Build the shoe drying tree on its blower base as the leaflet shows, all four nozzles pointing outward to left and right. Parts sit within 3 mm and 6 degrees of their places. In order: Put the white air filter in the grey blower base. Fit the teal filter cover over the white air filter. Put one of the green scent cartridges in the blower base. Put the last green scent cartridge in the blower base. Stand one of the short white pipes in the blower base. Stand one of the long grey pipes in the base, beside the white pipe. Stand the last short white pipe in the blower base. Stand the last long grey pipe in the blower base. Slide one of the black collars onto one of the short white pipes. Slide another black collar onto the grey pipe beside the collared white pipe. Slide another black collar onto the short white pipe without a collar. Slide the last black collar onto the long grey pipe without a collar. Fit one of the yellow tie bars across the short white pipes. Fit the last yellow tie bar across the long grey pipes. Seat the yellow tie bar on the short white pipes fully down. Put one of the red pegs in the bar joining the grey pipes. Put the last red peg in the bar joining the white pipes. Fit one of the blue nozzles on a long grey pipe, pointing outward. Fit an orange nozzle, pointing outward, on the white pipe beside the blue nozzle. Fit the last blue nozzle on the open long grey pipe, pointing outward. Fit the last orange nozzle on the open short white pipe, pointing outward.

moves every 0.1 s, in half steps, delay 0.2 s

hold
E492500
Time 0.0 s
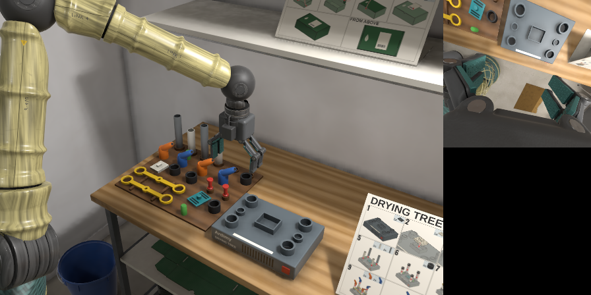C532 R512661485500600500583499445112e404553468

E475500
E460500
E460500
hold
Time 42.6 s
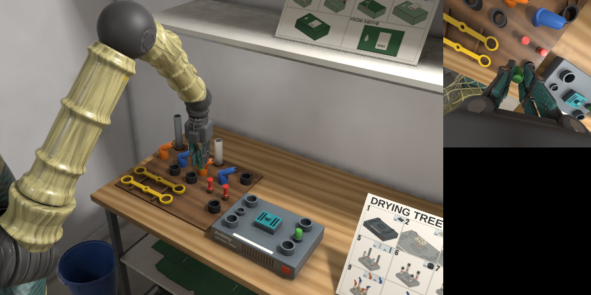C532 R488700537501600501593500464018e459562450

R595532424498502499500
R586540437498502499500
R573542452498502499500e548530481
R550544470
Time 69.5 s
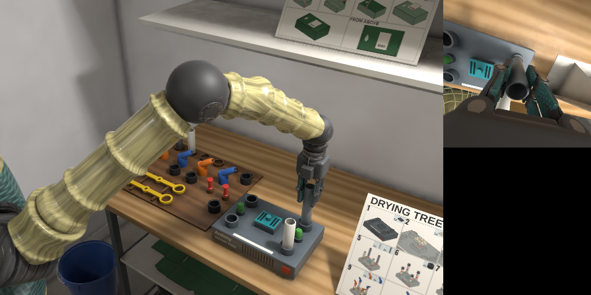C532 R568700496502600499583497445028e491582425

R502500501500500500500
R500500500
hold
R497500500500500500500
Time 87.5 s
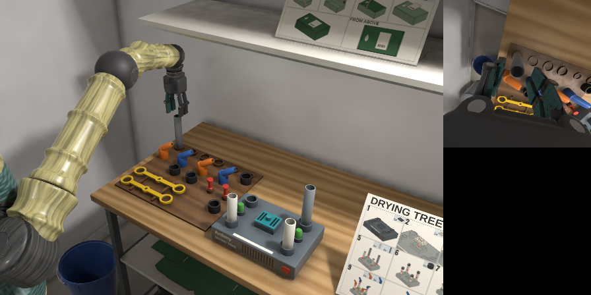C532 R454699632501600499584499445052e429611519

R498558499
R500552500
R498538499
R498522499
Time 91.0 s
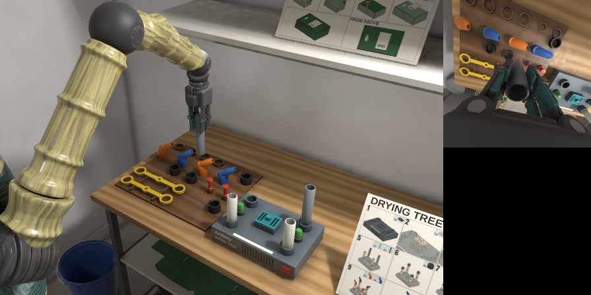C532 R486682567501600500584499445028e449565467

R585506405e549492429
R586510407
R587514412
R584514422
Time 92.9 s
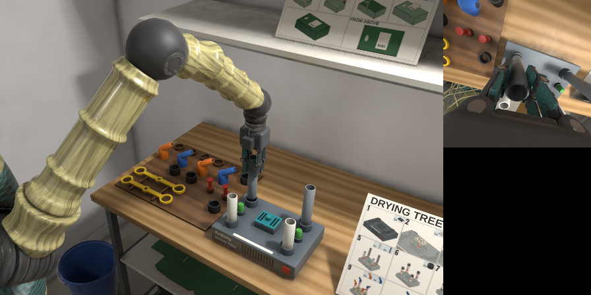C532 R527693524501600500584499445028e471568442

hold
hold
R499500502
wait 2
R500502500
R500508500
R500512500e508508499
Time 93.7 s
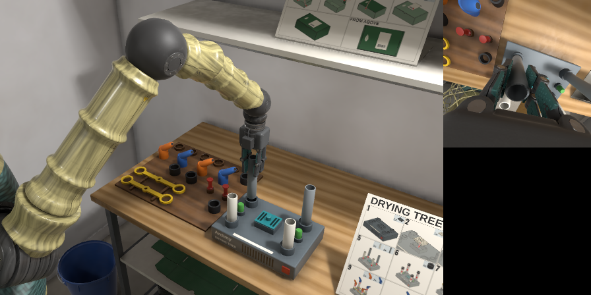C532 R527693524501600500584499445028e471568442

R499512502
R499510502
R500510500
R499510502
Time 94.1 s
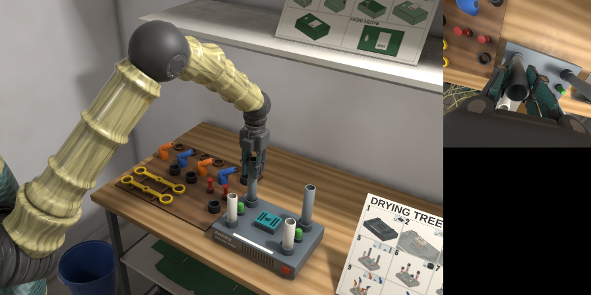C532 R527696524501600500584499445028e472569443

R500514500
R500516500
R498518499
R497520500
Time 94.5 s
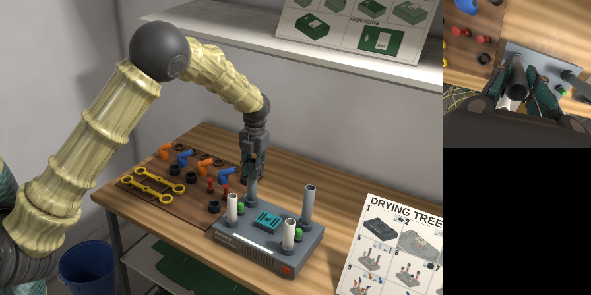C532 R527697524501600499584499445028e473570444

R499522502
R500522500
R500520500
R498520499
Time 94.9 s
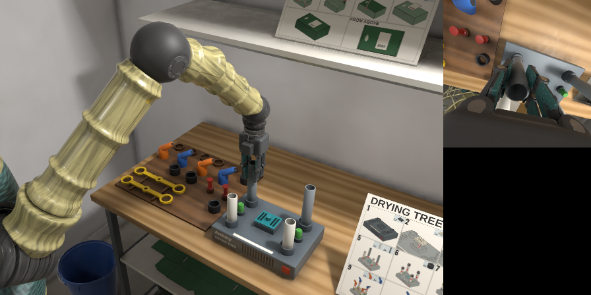C532 R527699525501600499584499445028e473570445

R497522500
R499522502
R500522500
R500500500
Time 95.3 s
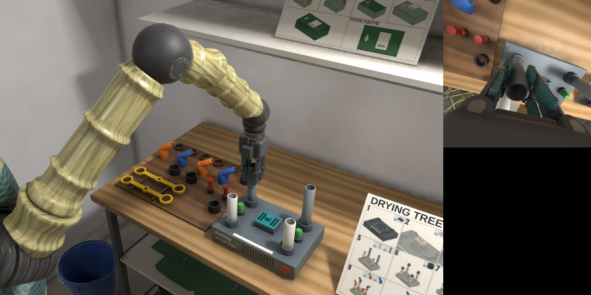C532 R527702524501600500584499445028e474571445

hold
hold
hold
hold
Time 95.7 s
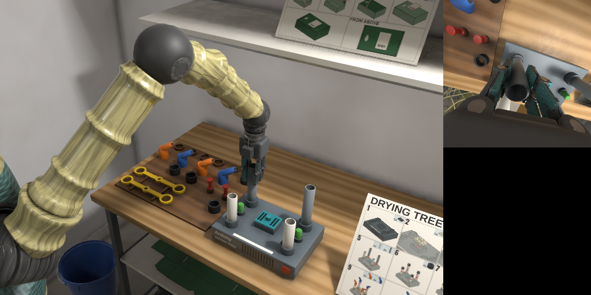C532 R527702524501600499584499445028e474571445

hold
R499500502500500500536
hold
hold
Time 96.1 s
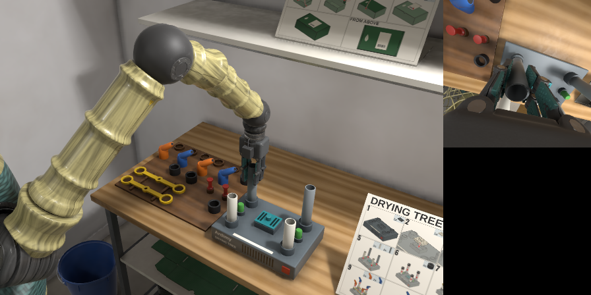C532 R527702524501600500584499445028e474571445

hold
hold
hold
R498494499
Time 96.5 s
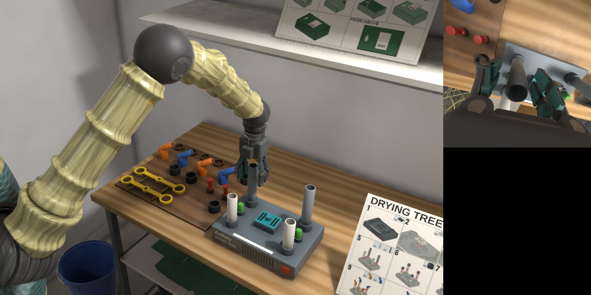C532 R527702525501600500584499445064e474571445

R498484499
R500468500
R499446502
R490432502
R478430504
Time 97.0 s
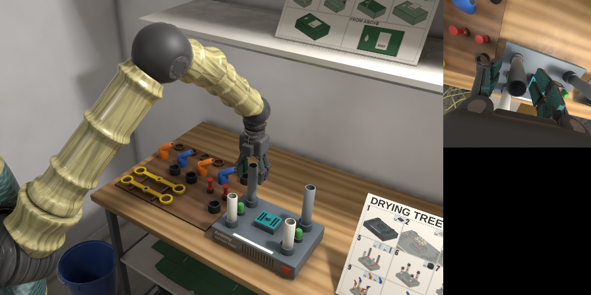C532 R527697524501600500584499445064e472569443

R461438508
R444454512
R429474515
R415496519e461478506
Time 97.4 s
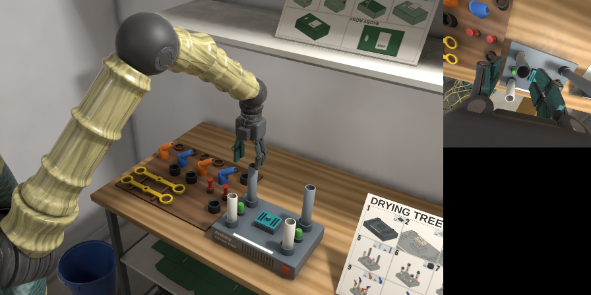C532 R521683526501600500584499445064e464562440

R412520519
R420542516
R436560513
R455574509
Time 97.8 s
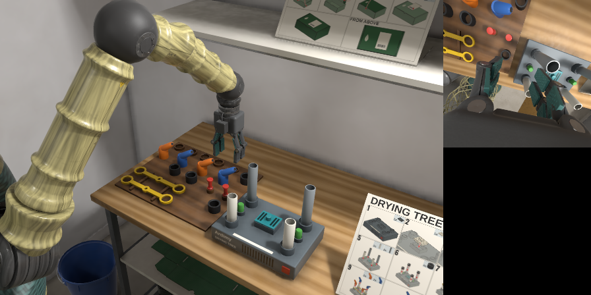C532 R503684529501600500584499445064e456558443

R476588506
R490604502
R497610500
R500604500
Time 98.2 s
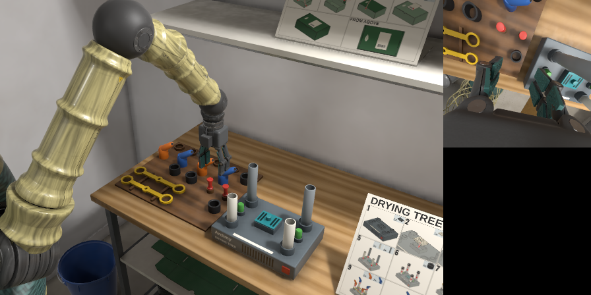C532 R495702531501600499584499445064e457563454

R500588500
R498570499
R498550499
R498534499e515520513
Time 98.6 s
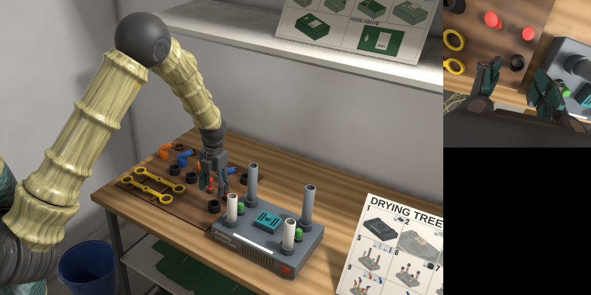C532 R495723531501600499584499445064e462572465

R500518500e512512505
hold
hold
hold
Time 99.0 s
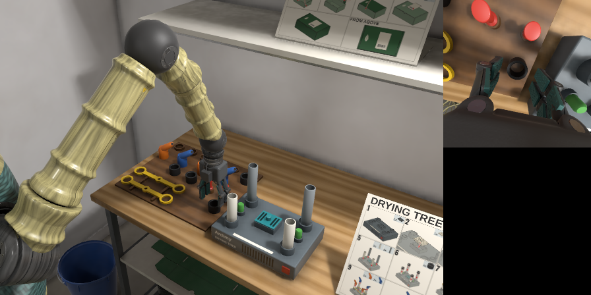C532 R495730531501600500584499445064e465575467

hold
hold
R500508500
R499520502
